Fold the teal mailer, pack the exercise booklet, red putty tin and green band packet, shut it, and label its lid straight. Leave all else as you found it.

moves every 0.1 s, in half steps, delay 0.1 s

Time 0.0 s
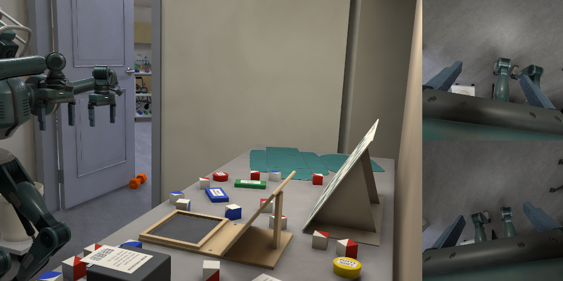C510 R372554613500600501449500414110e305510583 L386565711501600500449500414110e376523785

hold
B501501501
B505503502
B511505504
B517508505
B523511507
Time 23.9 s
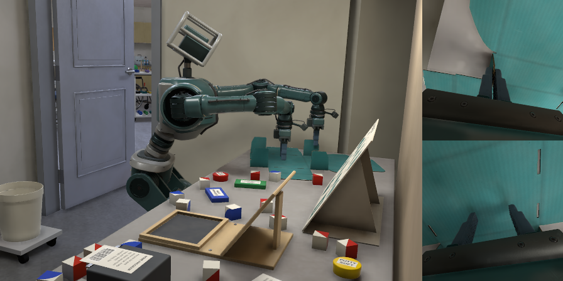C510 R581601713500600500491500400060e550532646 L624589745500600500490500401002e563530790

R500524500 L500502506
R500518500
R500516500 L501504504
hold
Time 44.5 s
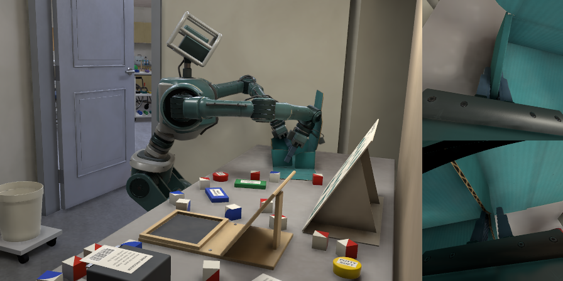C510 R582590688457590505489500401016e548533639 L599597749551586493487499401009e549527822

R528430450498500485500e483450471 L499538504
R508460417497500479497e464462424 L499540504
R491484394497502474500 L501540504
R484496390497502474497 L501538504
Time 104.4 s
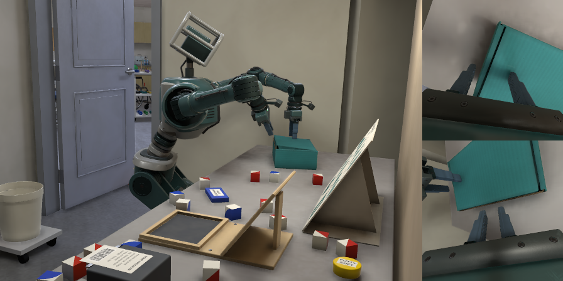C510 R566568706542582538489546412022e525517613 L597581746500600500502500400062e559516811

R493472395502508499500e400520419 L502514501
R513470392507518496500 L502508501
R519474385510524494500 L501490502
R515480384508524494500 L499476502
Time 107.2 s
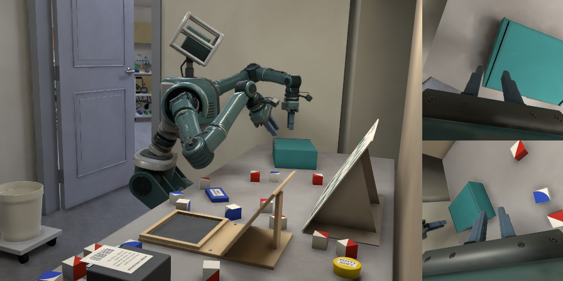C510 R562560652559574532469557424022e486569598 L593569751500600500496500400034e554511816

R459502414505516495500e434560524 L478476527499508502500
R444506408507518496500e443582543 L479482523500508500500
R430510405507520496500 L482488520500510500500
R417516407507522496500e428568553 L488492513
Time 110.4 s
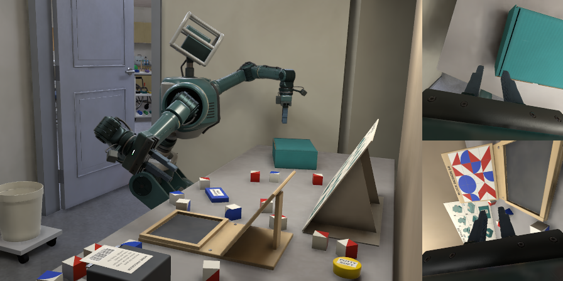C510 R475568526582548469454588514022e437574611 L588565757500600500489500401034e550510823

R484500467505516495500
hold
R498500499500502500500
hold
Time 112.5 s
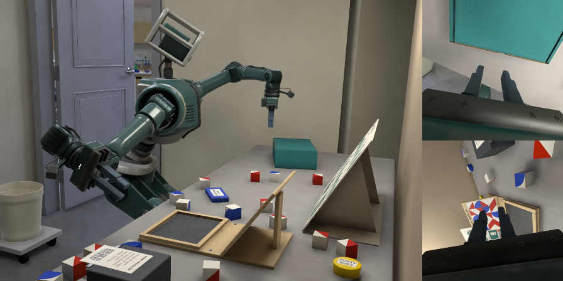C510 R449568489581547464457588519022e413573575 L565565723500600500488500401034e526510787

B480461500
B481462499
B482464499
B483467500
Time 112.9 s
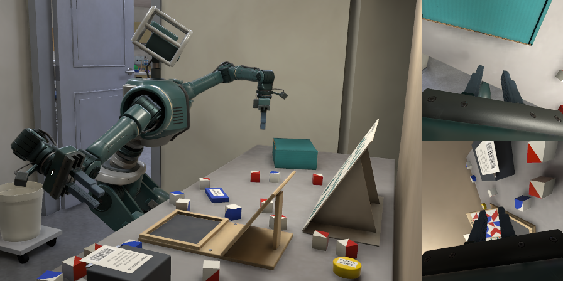C510 R439568474581547464457588520022e403573560 L555565707500600500488500401034e516510772

B484470500
B486472500
B488476499
B490480500
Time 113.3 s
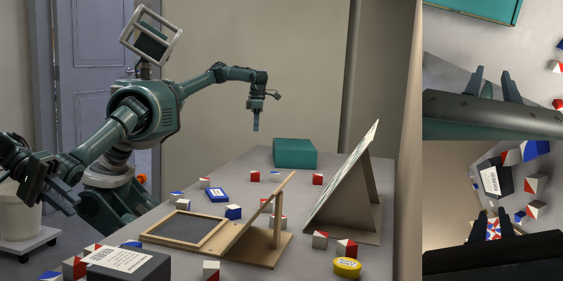C510 R431568462581547464457588520022e396573549 L547565696500600500488500401034e509510761

B491484500
B493488500
B496492500
hold
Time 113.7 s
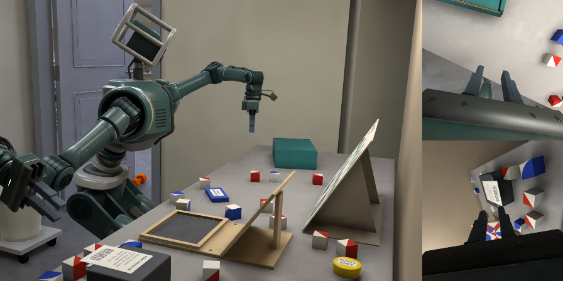C510 R426568456581547464457588520022e392573544 L543565690500600500488500401034e505510756

hold
hold
hold
hold
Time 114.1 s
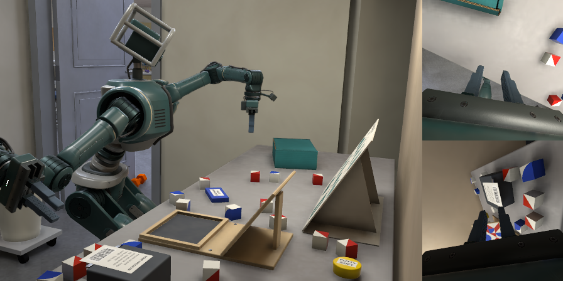C510 R426568456581547464457588519022e392573544 L543565690500600500488500401034e505510756

R507514498
R514530495
R522546494500498500500
R529552493
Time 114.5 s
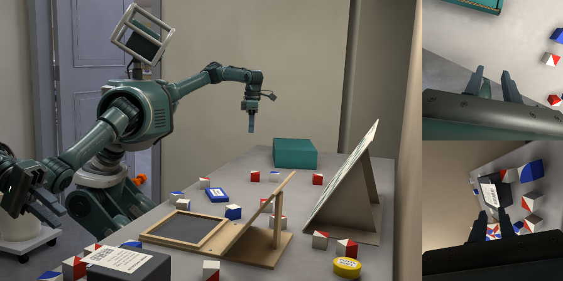C510 R429573455581547464457588519022e393575544 L543565690500600500488500401034e505510756

R536554489500498500500
R539550486
R537536487500498500500
R528522489
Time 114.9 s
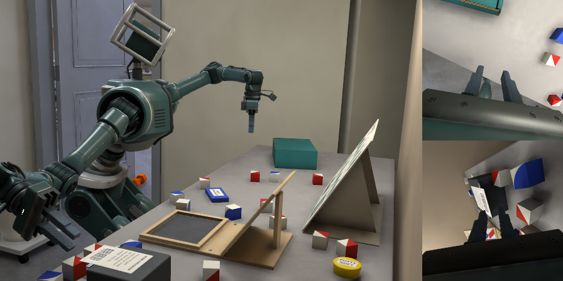C510 R436583453581547465457588519022e397578544 L543565690500600500488500401034e505510756

R514508493
hold
hold
R523500490
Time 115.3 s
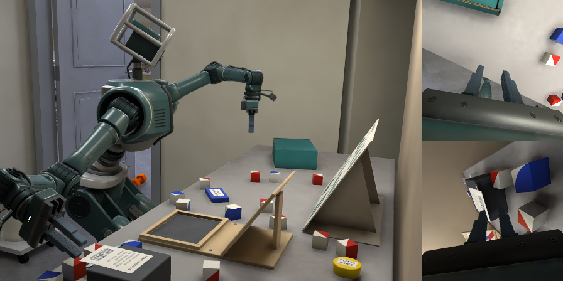C510 R438584452581547465457588519022e398578544 L543565690500600500488500401034e505510756

R543502480
R547498478
R535496485e525494486
R519496493e523502492
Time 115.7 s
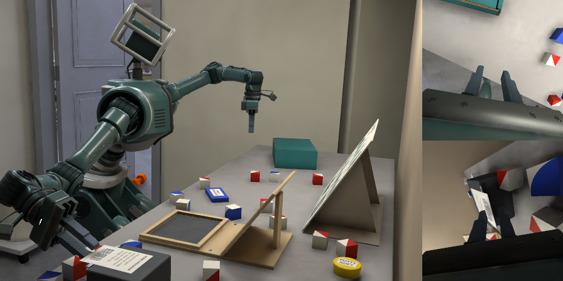C510 R447584448581547466457588519022e403576540 L543565690500600500488500401034e505510756

Re522508496
R500500500500500500478e521510497
R502498499e518506496
R505494497
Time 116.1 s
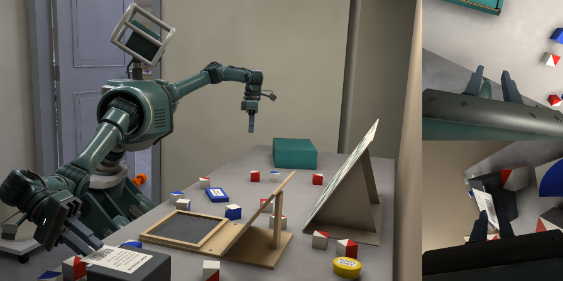C510 R447584448581547466457588519011e407578539 L543565690500600500488500401034e505510756

R507488498
R507488496
R502504499
hold
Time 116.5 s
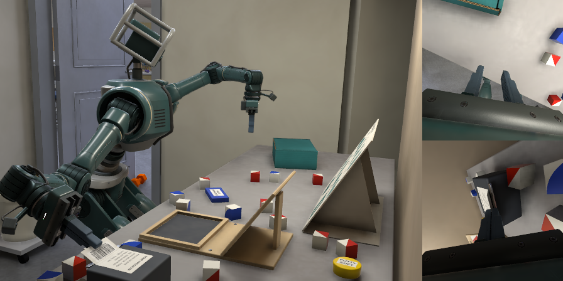C510 R448581448581547465457589518000e407577539 L543565690500600500488500401034e505510756

R504496499
R507482498
R512464495
R514452493
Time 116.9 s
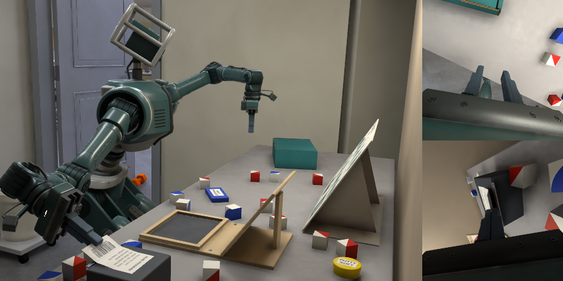C510 R449577447581547466457588518000e407575538 L543565690500600500488500401034e505510756

R516438509
R519422530
R526428559e496520514
R538454583
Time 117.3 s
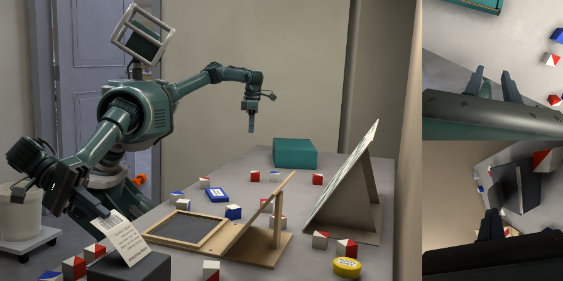C510 R453563453581547465457588519000e406574538 L543565690500600500488500401034e505510756

R546476597
R549490604
R550496607501496498500
R552498607
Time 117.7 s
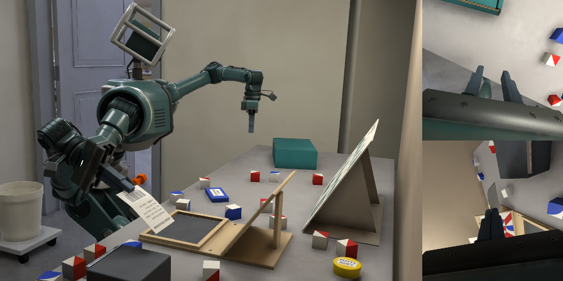C510 R463560474581547465457588518000e404586546 L543565690500600500488500401034e505510756

R552498607500494500500e501540535
R550498607500494500500e504536532
R551498605501492498500
R551498605
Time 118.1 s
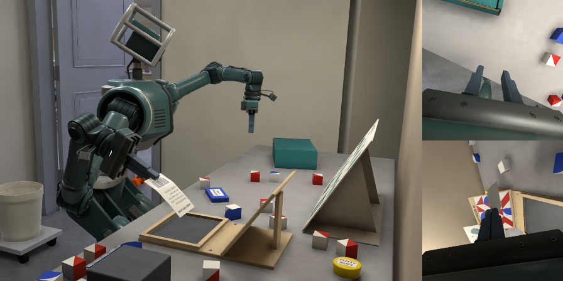C510 R473559496582547468456588517000e404593553 L543565690500600500488500401034e505510756

R551496605500494500500
R551496605502494501500
R554496593502494501500
R557494571500494500500
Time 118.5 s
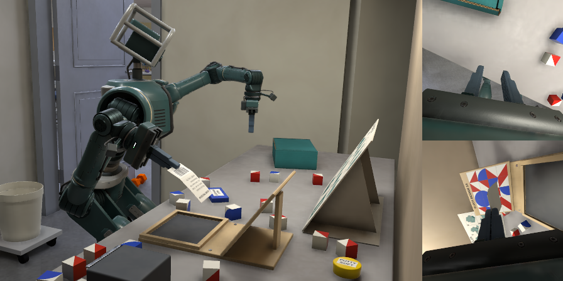C510 R484559517583547471456588516000e404596557 L543565690500600500488500401034e505510756

R565490551500494500500
R575488539500494500500
R572488532500494500500e533478461
R563490529
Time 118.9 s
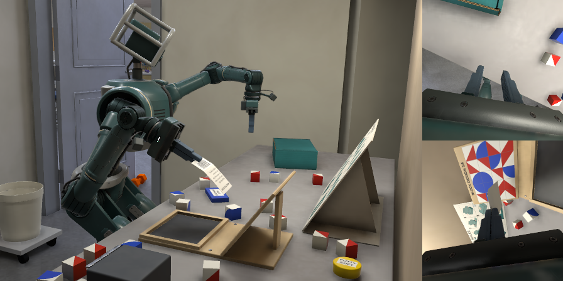C510 R498556526584547474455588514000e409592550 L543565690500600500488500401034e505510756

R555490527501496498500
R552490529
R555490533
R557492542500498500500
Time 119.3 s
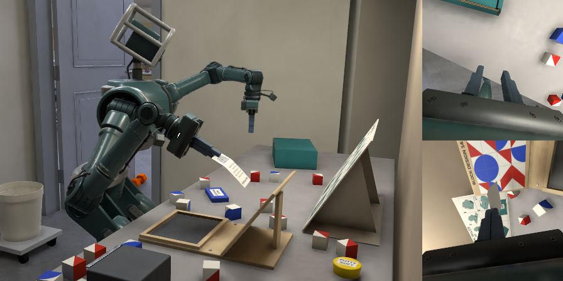C510 R510555532585547475455588513000e415587543 L543565690500600500488500401034e505510756

R559490549500496500500
R559490551500496500500
R559490557
R558492568500496500500e546434461
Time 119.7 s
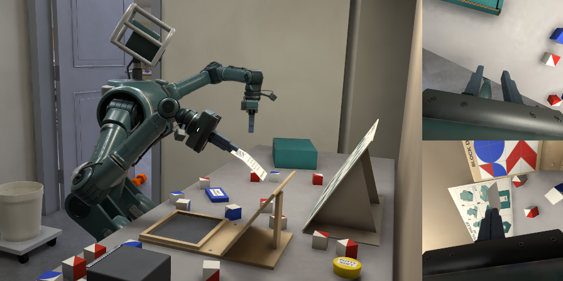C510 R522553543585547476455588513000e422576535 L543565690500600500488500401034e505510756

R554492570e551436466
R548494567e553438471
R543494563501498498500e557448480
R536496566501496498500e566474495
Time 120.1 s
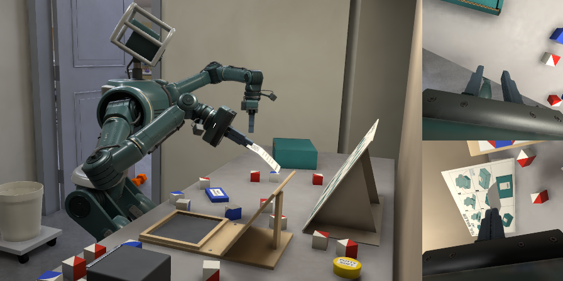C510 R532552557585547477455588512000e434563529 L543565690500600500488500401034e505510756

R531498570
R530498581500496500500
R532498589
R527498592500496500500
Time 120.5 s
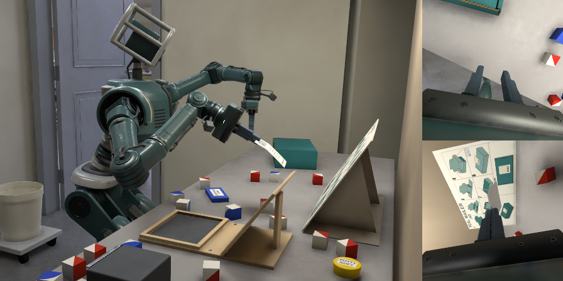C510 R539552572586547479455588511000e454567534 L543565690500600500488500401034e505510756

R519500590
R510502587500496500500e578498542
R508504587e570478533
R503504582500496500500e561466529
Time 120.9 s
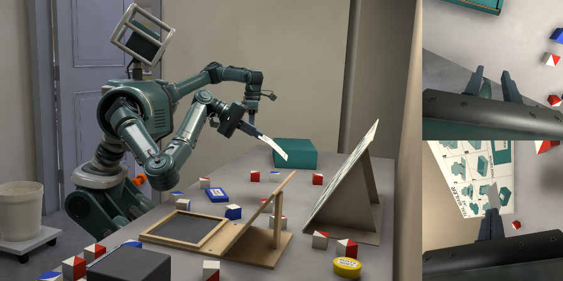C510 R542552591586547480455588510000e472568544 L543565690500600500488500401034e505510756

R499504574e553464525
R493506571e551462526
R492506568500498500500e549460528
R486508575500496500500e551456534
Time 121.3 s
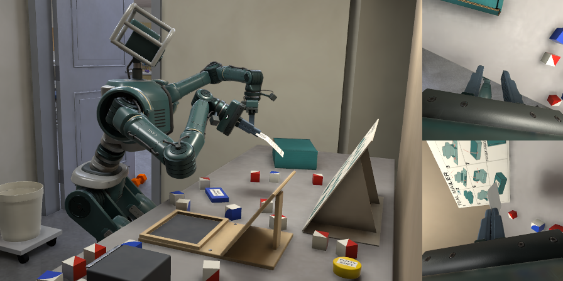C510 R541553606587546481455589510000e483560549 L543565690500600500488500401034e505510756

R479510585499494502500e557448549
R472512590499494502500e558446553
R469510583e554446554
R476508558502496501500e535460540
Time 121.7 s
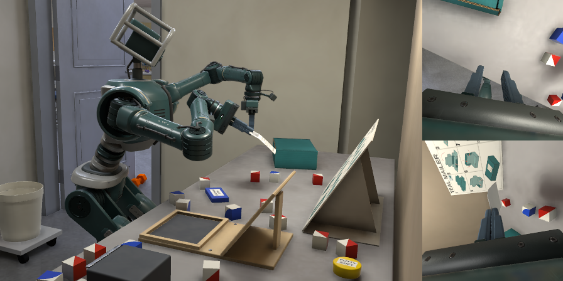C510 R536555623587547484454589508000e494549560 L543565690500600500488500401034e505510756

R489504526
R498502506
hold
hold
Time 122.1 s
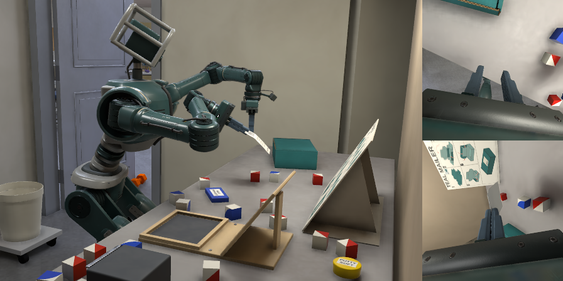C510 R534556627587547486454588508000e496546563 L543565690500600500488500401034e505510756

hold
R518500542500498500500e521466530
R536498580500496500500e537438564
R538498583498496499500e534436565 Le501498498
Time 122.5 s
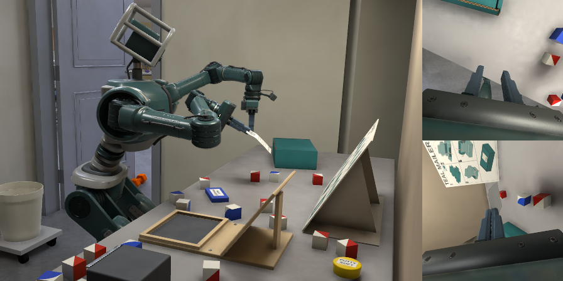C510 R538555635587547487454588508000e500540569 L543565690500600500488500401034e505510756

R526500559500496500500e519454544
R511498528e508478525
R504498509500498500500e502494509
Re499500502
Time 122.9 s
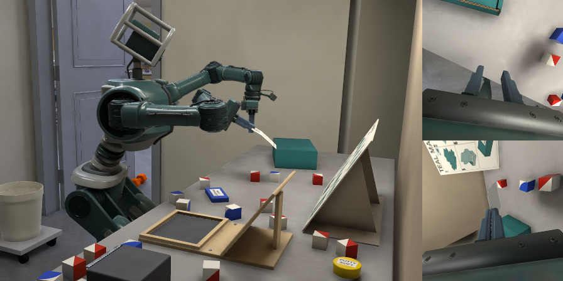C510 R541555643588547488454588507000e503534575 L543565690500600500488500401034e505510756

hold
hold
hold
R500500500 B501502500
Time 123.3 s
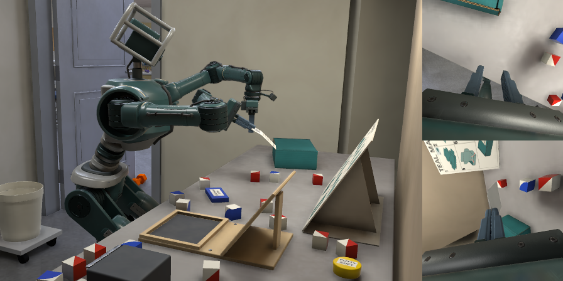C510 R541555643588547488454588506000e503534575 L543565690500600500488500401034e505510756

B503506500
B505511500
B507515501
B509519501
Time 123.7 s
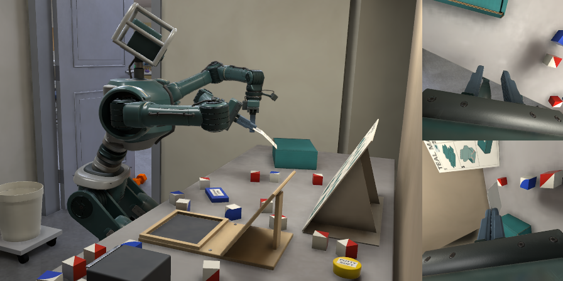C510 R544555646588547488454588506000e505534579 L545565693500600500488500401034e507510760

B511523501
B512526501
B514529501
B515532501
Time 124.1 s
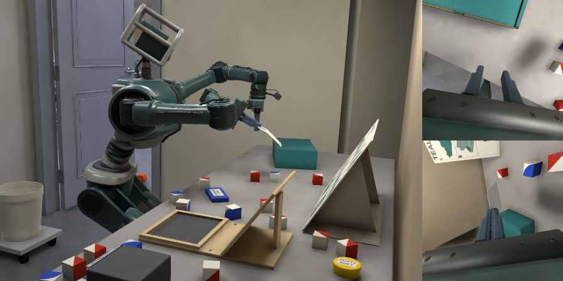C510 R550555656588547489454588506000e511534589 L551565704500600500489500401034e513510770

B516535502
B517537502
B518539502
B518539501
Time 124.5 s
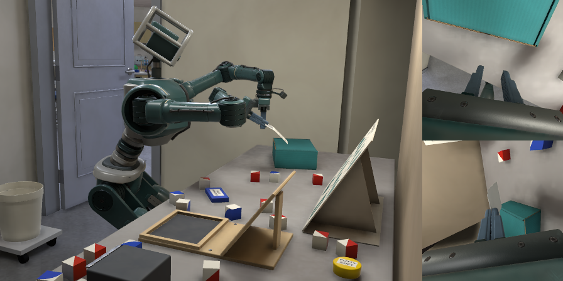C510 R559555671588547489454588506000e521534604 L560565719500600500489500401034e522510784

B519539501
B519539501
B518539502
B517538502
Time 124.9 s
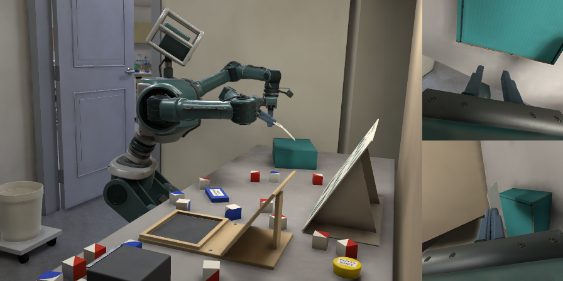C510 R569555687588547489453588506000e531534619 L570565734500600500490500401034e531510800

B517537502
B517535501
B515532501
B514529501
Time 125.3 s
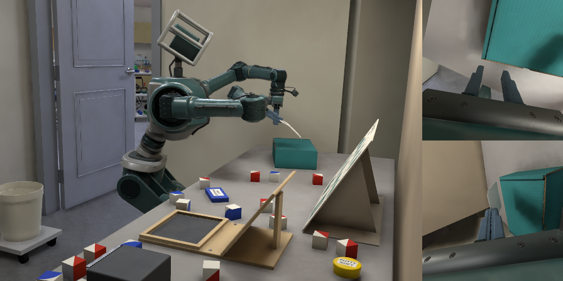C510 R578555702588547490453588505000e540534633 L578565749500600500490500401034e539510814

B512527501
B511523501
B509519501
B507515501
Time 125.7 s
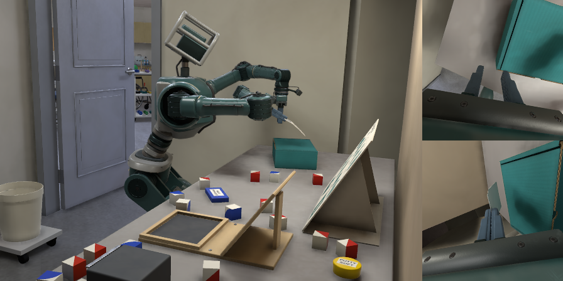C510 R583555711588547490453588505000e546534643 L584565759500600500490500400034e545510824

B505511501
B503507500
hold
hold
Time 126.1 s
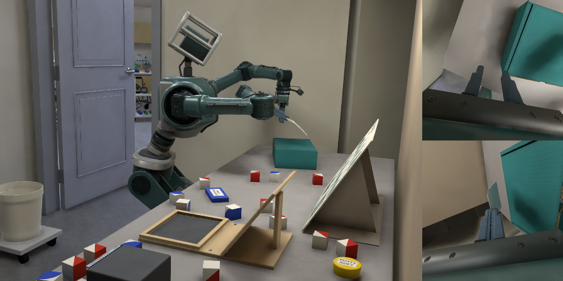C510 R585555715588547490453588505000e548534646 L586565762500600500490500400034e546510827

hold
hold
R502512501e499494502 L518502486
R503526503e499486502 L539506471
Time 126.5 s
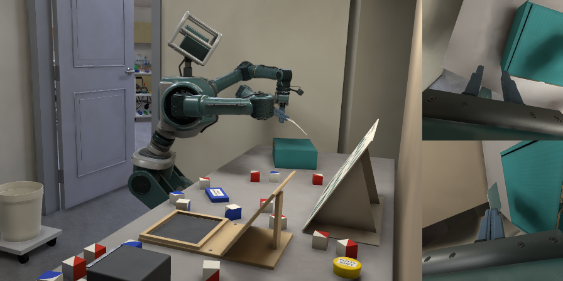C510 R585556715588547490453588505000e548534646 L587565761500600500490500400034e547509826

R503542503e499480502 L562510453
R501552502e500488506 L575512444
R499556502e502490509 L580512434501502498500
R498556501e502488507 L575512429
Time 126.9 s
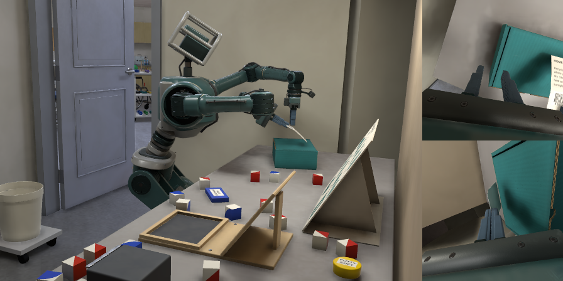C510 R586566715588547490454588505000e548531647 L601567749499600500490500400034e556511810

R491558502e503482513 L560512417
R485554500e504480524 L539512407
R483546502e504480522 L515510398501502498500
R485536502e504482524 L496514398
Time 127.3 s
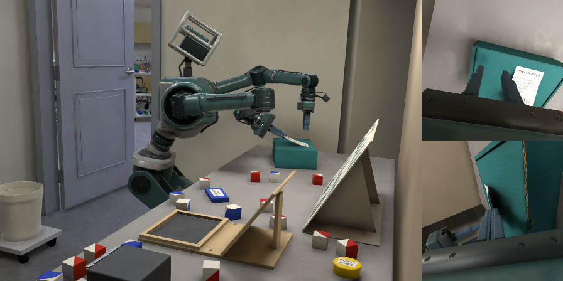C510 R583577715588546490454589505000e549527651 L609570731499600500489500401034e561515789

R489528501e503486519 L485528403
R494518500e502486515 L479542416
Re500486508 L480548443
R498506499e498486506 L484546469
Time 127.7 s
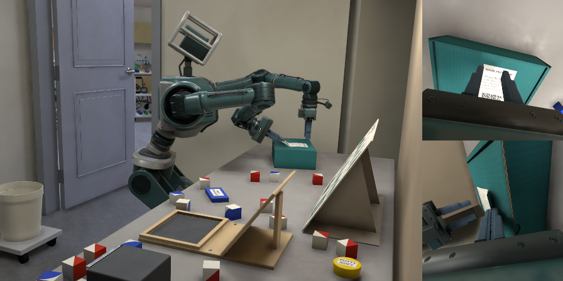C510 R582581715588546490454589506000e549524655 L605578713500600500489500401034e561519775

Re499490504 L492536490
R498502499499500502512 L497528497
R498496499 L500518500
R496490501
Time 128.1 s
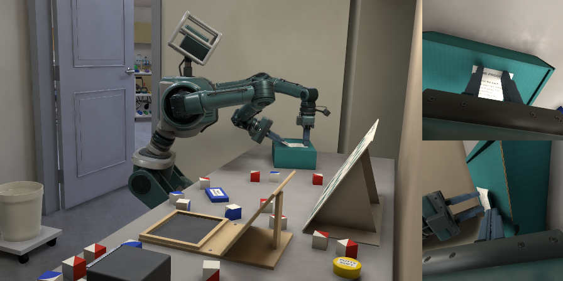C510 R582581715588546490454589505000e549523655 L604583712500600500489500401034e562521775

R485484502e496476507
R472484503e494462521
R456490509e495456534 L503510503
R448498507e497464541
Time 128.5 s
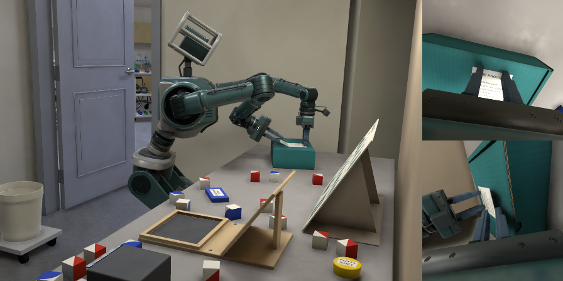C510 R577579716588546490454589505012e548517659 L604583712500600499489499401034e562521775

R453518504e500478548
R462534504e503492551
R481546503e508512539
R496546501e510524523
